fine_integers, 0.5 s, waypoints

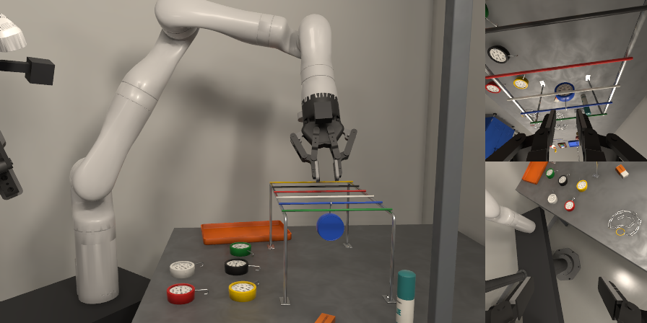R 402 3 273, -21 40 -89, 92 -21 -32, 85. L 543 540 216, 33 -38 -86, 83 56 7, 30. Camera 945 -211 355, -62 77 -15, 78 63 -1
40173,263,27254,-21372,-16055,-989,8530,54332,53952,21620,12588,23180,-2499,2968

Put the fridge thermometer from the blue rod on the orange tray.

40169,266,27251,-21368,-16053,-985,8533,54548,53781,21146,11191,23983,-3033,2969
